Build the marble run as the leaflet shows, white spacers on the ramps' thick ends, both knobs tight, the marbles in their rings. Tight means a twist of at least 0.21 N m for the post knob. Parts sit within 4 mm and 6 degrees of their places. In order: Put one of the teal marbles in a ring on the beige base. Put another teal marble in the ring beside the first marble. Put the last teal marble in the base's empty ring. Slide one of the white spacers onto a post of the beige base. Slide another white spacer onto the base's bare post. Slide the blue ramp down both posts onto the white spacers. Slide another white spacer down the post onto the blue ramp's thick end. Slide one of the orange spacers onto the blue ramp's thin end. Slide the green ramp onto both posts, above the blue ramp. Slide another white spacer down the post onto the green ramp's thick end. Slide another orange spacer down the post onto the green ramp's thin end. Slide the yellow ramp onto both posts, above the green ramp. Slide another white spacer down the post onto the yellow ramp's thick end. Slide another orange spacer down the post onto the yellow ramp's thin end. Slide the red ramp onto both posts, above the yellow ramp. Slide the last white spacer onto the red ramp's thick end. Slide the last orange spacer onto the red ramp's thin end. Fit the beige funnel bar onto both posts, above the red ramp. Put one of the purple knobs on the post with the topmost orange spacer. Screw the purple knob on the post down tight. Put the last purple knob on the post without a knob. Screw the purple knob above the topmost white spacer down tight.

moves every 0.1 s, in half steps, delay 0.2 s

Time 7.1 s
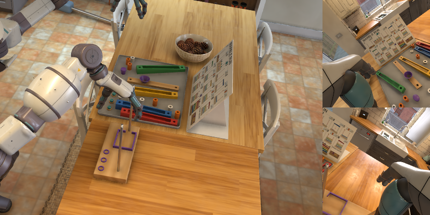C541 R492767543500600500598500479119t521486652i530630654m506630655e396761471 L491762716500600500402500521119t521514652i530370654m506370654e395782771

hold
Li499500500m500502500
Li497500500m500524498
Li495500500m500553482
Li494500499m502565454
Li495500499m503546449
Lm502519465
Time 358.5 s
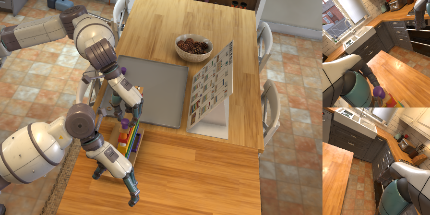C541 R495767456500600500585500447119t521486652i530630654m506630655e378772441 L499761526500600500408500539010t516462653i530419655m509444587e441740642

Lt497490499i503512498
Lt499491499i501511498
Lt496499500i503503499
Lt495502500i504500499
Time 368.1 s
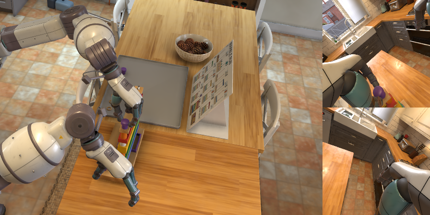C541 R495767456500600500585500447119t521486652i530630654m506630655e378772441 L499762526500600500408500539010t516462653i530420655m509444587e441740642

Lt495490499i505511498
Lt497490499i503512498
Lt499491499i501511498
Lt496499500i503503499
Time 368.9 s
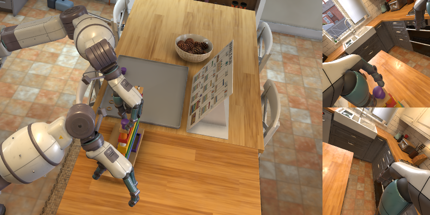C541 R495767456500600500585500447119t521486652i530630654m506630655e378772441 L499762526500600500408500539003t503457653i543424654m509444587e441740642

Lt516509500i484492500
Lt514505500i486497500
Lt509500500i493502500
Lt504494499i498507499
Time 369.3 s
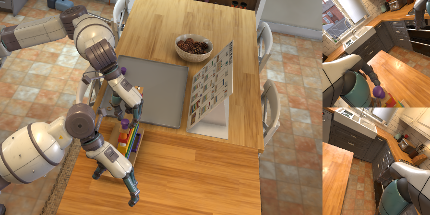C541 R495767456500600500585500447119t521486652i530630654m506630655e378772441 L499762526500600500408500539017t519467653i526415654m509444587e441740642

Lt502491499i500509499
Lt499493499
Lt498493499i502507499
Lt497493499i504507499
Lt495492498i506508498
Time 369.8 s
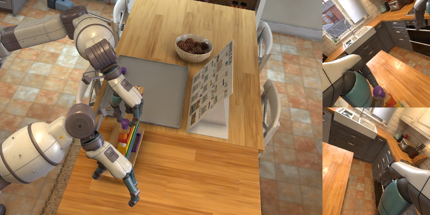C541 R495767456500600500585500447119t521486652i530630654m506630655e378772441 L499762526500600500408500539012t522464653i524419655m509444587e441740642

Lt493491499i506509498
Lt493490499i506510498
Lt494489499i505511498
Lt496490499i504511498
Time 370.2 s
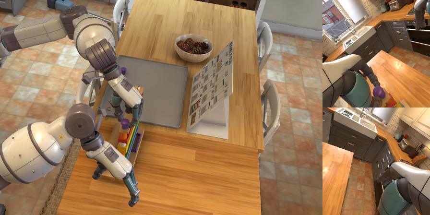C541 R495767456500600500585500447119t521486652i530630654m506630655e378772441 L499762526500600500408500539008t513461653i533421655m509444587e441740642

Lt498491499i502511498
Lt497498500i503505499
Lt495502500i503502499
Li503500499
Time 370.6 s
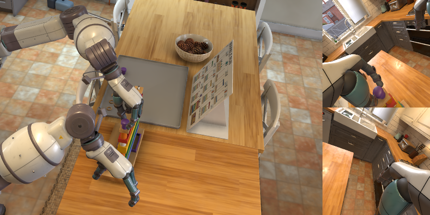C541 R495767456500600500585500447119t521486652i530630654m506630655e378772441 L499762526500600500408500539001t507455653i540424655m509444587e441740642

Lt500506500i499497500
Lt508509500i492493500
Lt515510500i485492500
Lt516507500i484494500
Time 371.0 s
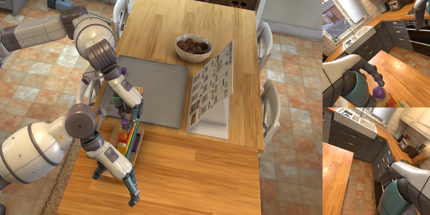C541 R495767456500600500585500447119t521486652i530630654m506630655e378772441 L499762526500600500408500539006t504460653i541423655m509444587e441740642

Lt511502500i490499500
Lt505496499i496505499
Lt502492499i499509499
Lt500492499i501508499
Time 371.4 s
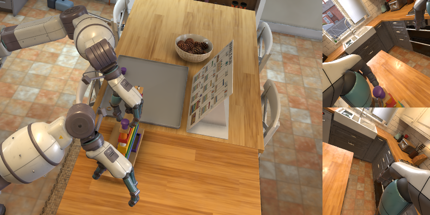C541 R495767456500600500585500447119t521486652i530630654m506630655e378772441 L499762526500600500408500539017t522467653i524416655m509444587e441740642

Lt499493499
Lt497493499i503507499
Lt495493498i504508498
Lt494492499i506508498
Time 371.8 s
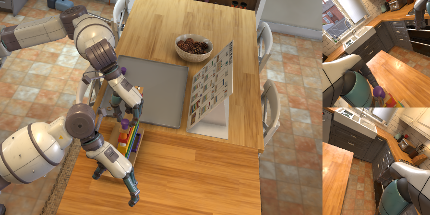C541 R495767456500600500585500447119t521486652i530630654m506630655e378772441 L499762526500600500408500539012t522464653i524419655m509444587e441740642

Lt494491499i507510498
Lt494490499i506510498
Lt495489499i505511498
Lt497490499i503512498
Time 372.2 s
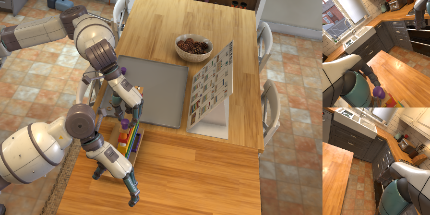C541 R495767456500600500585500447119t521486652i530630654m506630655e378772441 L499762526500600500408500539007t512460653i534421655m509444587e441740642

Lt496497500i503506499
Lt496500500i503503499
Lt495502500i503500499
Lt498504500i501498500
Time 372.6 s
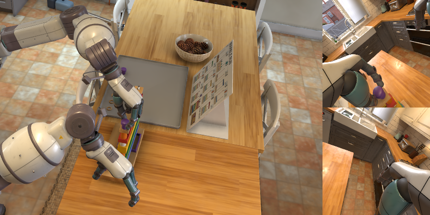C541 R495767456500600500585500447119t521486652i530630654m506630655e378772441 L499762526500600500408500539001t506456653i541425655m509444587e441740642

Lt505508500i495494500
Lt513510500i487492500
Lt517509500i484493500
Lt513504500i487497500
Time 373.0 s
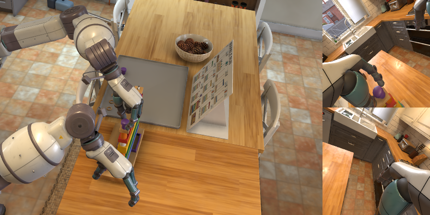C541 R495767456500600500585500447119t521486652i530630654m506630655e378772441 L499762526500600500408500539009t507461653i539421655m509444587e441740642

Lt507498499i494503499
Lt502493499i498507499
Lt501491499i500509499
Lt499493499
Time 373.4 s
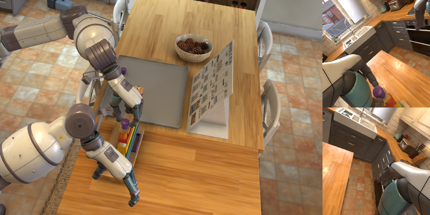C541 R495767456500600500585500447119t521486652i530630654m506630655e378772441 L499762526500600500408500539015t522466653i524418654m509444587e441740642

Lt498493499i502507499
Lt496493499i504507498
Lt495492499i506508498
Lt494491499i507509498
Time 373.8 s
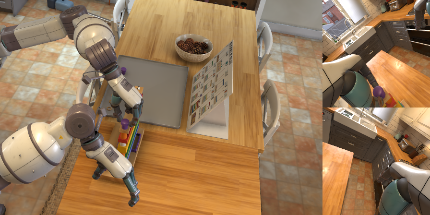C541 R495767456500600500585500447119t521486652i530630654m506630655e378772441 L499762526500600500408500539012t521464653i524419655m509444587e441740642

Lt494490499i507510498
Lt494489499i505511498
Lt496490499i503512498
Lt498491499i501511498
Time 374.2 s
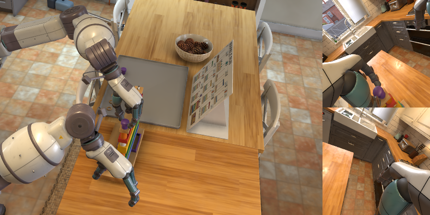C541 R495767456500600500585500447119t521486652i530630654m506630655e378772441 L499762526500600500408500539005t511459653i536422655m509444587e441740642

Lt496499500i503504500
Lt495502500i504501499
L499502502t496503500i503499499
Lt502506500i498496499
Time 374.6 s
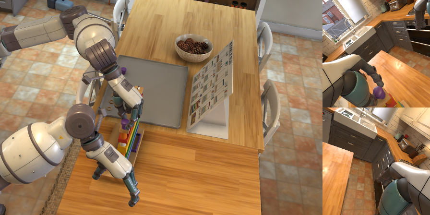C541 R495767456500600500585500447119t521486652i530630654m506630655e378772441 L499762526500600500408500539001t505455653i541425655m509444587e441740642

Lt510509500i490492500
Lt516510500i484492500
Lt515507500i485495500
Lt509501499i491501499
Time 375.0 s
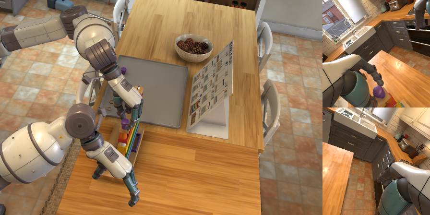C541 R495767456500600500585500447119t521486652i530630654m506630655e378772441 L499762526500600500408500539012t510463653i536418654m509444587e441740642

Lt504495499i497506499
Lt502491499i500509499
Lt500492499i501508499
Lt499494499
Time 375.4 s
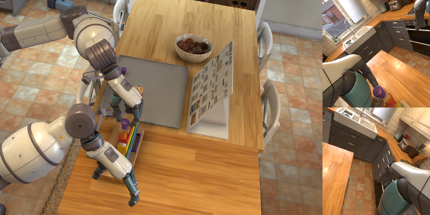C541 R495767456500600500585500447119t521486652i530630654m506630655e378772441 L499762526500600500408500539013t522465653i524418654m509444587e441740642

Lt497494499i503507499
Lt495493499i505508499
Lt494492499i507509499
Lt493491499i506510498
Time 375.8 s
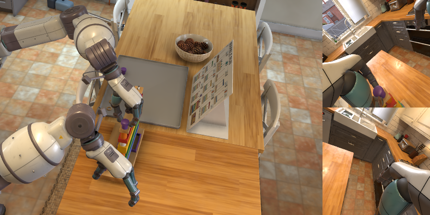C541 R495767456500600500585500447119t521486652i530630654m506630655e378772441 L499762526500600500408500539012t520463653i526419655m509444587e441740642

Lt494490499i506511498
Lt495490499i504512498
Lt497490499i502512498
Lt496498500i502505499
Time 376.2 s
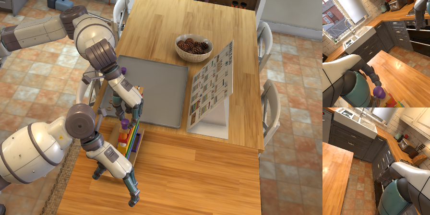C541 R495767456500600500585500447119t521486652i530630654m506630655e378772441 L499762526500600500408500539005t510458653i536422655m509444587e441740642

L498502501t495501500i503502499
Lt495503500i503500499
Lt499505500i500498499
Lt507508500i494494500
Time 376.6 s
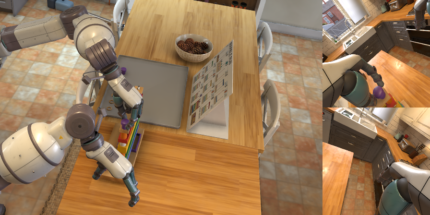C541 R495767456500600500585500447119t521486652i530630654m506630655e378772441 L499762526500600500408500539001t504456653i542424655m509444587e441740642

Lt514510500i486492500
Lt517508500i484494500
Lt512503500i488498500
Lt506497499i495504499
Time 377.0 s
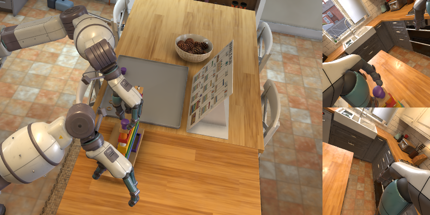C541 R495767456500600500585500447119t521486652i530630654m506630655e378772441 L499762526500600500408500539014t513465653i532417655m509444587e441740642

Lt502493499i499508499
Lt501492499i500509499
Lt499493499i501508499
Lt498493499i503507498
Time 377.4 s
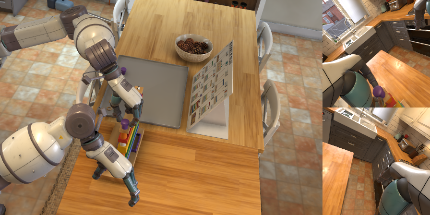C541 R495767456500600500585500447119t521486652i530630654m506630655e378772441 L499762526500600500408500539012t522464653i524419654m509444587e441740642

Lt496493499i505507498
Lt494492499i506508498
Lt493491499i506510498
Lt494490499i506511498
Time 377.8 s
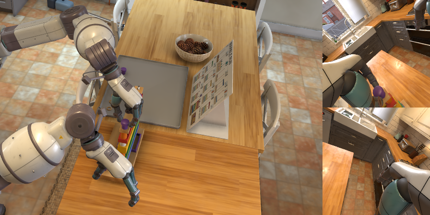C541 R495767456500600500585500447119t521486652i530630654m506630655e378772441 L499762526500600500408500539011t517462653i528419655m509444587e441740642

Lt495490499i505512498
Lt497490499i503512498
Lt499491499i501511498
Lt496500500i503504499
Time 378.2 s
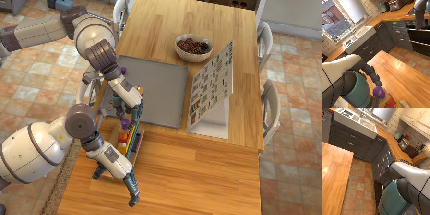C541 R495767456500600500585500447119t521486652i530630654m506630655e378772441 L499762526500600500408500539004t509457653i537423655m509444587e441740642

Lt495503500i504501499
Lt497504500i502499499
Lt503507500i496495500
Lt511509500i488492500
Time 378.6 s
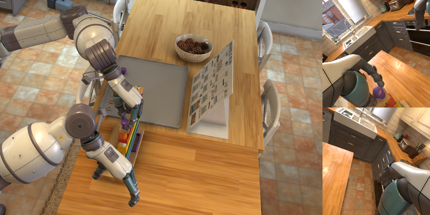C541 R495767456500600500585500447119t521486652i530630654m506630655e378772441 L499762526500600500408500539002t503457653i543425654m509444587e441740642

Lt516509500i484492500
Lt514505500i486497500
Lt508500500i492502500
Lt504494499i498507499
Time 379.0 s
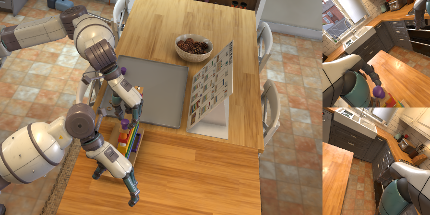C541 R495767456500600500585500447119t521486652i530630654m506630655e378772441 L499762526500600500408500539016t517466653i529416654m509444587e441740642

Lt502492499i500509499
Lt500493499i501508499
Lt498494499i502507499
Lt497493499i504507498
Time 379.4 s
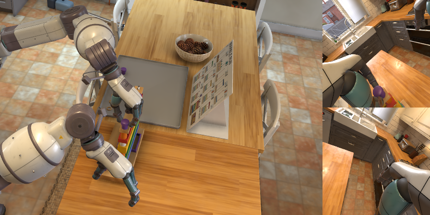C541 R495767456500600500585500447119t521486652i530630654m506630655e378772441 L499762526500600500408500539012t522464653i524419655m509444587e441740642

Lt495493499i506508498
Lt494492499i507509498
Lt493491499i506510498
Lt494490499i505511498
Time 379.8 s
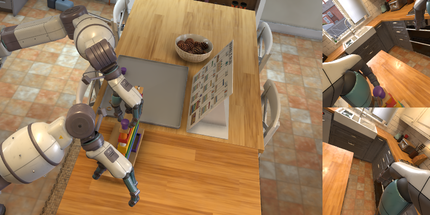C541 R495767456500600500585500447119t521486652i530630654m506630655e378772441 L499762526500600500408500539010t516462653i531419655m509444587e441740642

Lt496490499i504512498
Lt498491499i502512498
Lt496498500i502505499
Lt495502500i503501499
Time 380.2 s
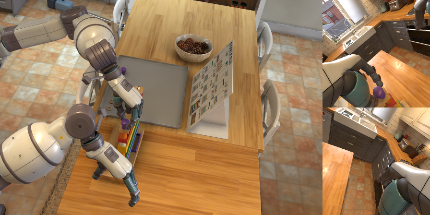C541 R495767456500600500585500447119t521486652i530630654m506630655e378772441 L499762526500600500408500539001t507456653i540424655m509444587e441740642

Lt496503500i503500499
Lt501506500i499497499
Lt508509500i491493500
Lt515510500i485492500
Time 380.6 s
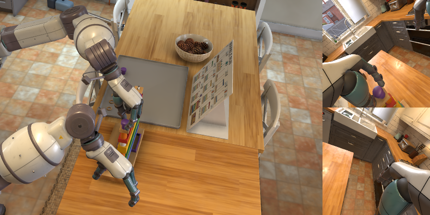C541 R495767456500600500585500447119t521486652i530630654m506630655e378772441 L499762526500600500408500539006t505460653i542423654m509444587e441740642

Lt516507500i484494500
Lt511502500i490499500
Lt505496499i496505499
Lt502492499i500509499
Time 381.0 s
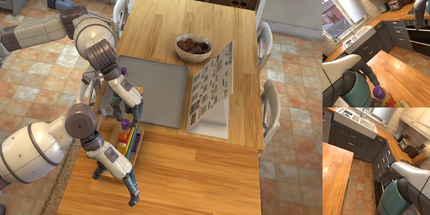C541 R495767456500600500585500447119t521486652i530630654m506630655e378772441 L499762526500600500408500539017t521467653i525416654m509444587e441740642

Lt499492499i500509499
Li501507499
Lt497493499i503507499
Lt496493499i505508498
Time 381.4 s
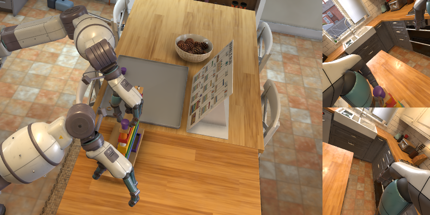C541 R495767456500600500585500447119t521486652i530630654m506630655e378772441 L499762526500600500408500539012t522464653i524419655m509444587e441740642

L500502500t494492499i506508498
Lt493491499i506510498
Lt493490499i506511498
Lt495490499i505512498
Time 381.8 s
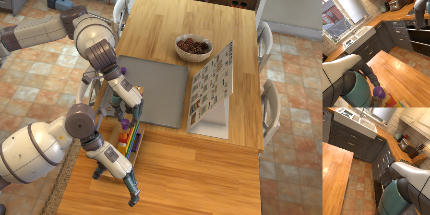C541 R495767456500600500585500447119t521486652i530630654m506630655e378772441 L499762526500600500408500539009t514461653i531420655m509444587e441740642

Lt497490499i503512498
Lt496497500i503506499
Lt496500500i503503499
Lt495503500i503500499
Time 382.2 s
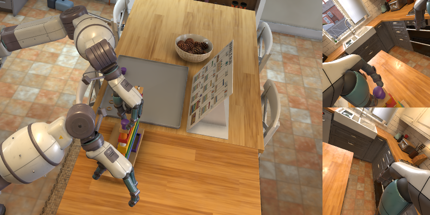C541 R495767456500600500585500447119t521486652i530630654m506630655e378772441 L499762526500600500408500539000t506455653i540425655m509444587e441740642

Lt498504500i501498499
Lt505508500i495494500
Lt513510500i487492500
Lt517509500i484493500
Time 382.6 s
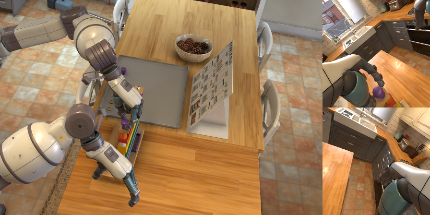C541 R495767456500600500585500447119t521486652i530630654m506630655e378772441 L499762526500600500408500539006t504460653i541422654m509444587e441740642

Lt513504500i487497500
Lt508498499i494503499
Lt503493499i498507499
Lt501491499i500509499
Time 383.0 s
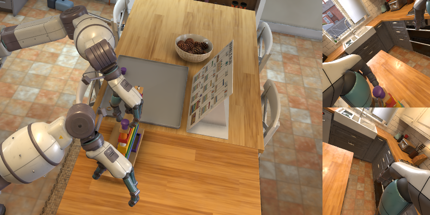C541 R495767456500600500585500447119t521486652i530630654m506630655e378772441 L499762526500600500408500539016t522467653i524417654m509444587e441740642

Lt499493499i501508499
Lt498493499i503507499
Lt496493499i504507499
Lt494492499i505508499
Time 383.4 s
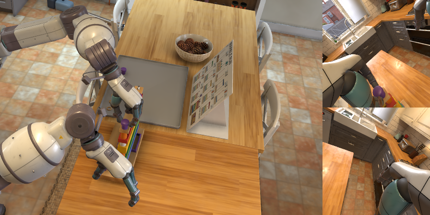C541 R495767456500600500585500447119t521486652i530630654m506630655e378772441 L499762526500600500408500539012t521464653i525419655m509444587e441740642

Lt493491499i506509498
Lt494490499i507510498
Lt495490499i506511498
Lt497490499i504512498
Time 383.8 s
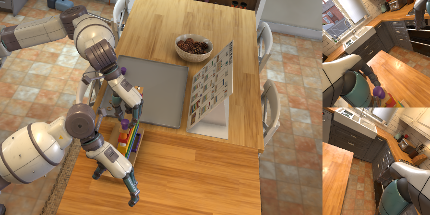C541 R495767456500600500585500447119t521486652i530630654m506630655e378772441 L499762526500600500408500539008t513460653i533420655m509444587e441740642

Lt498491499i501511498
Lt496499500i502504499
Lt494502500i503501499
Lt496503500i503500499
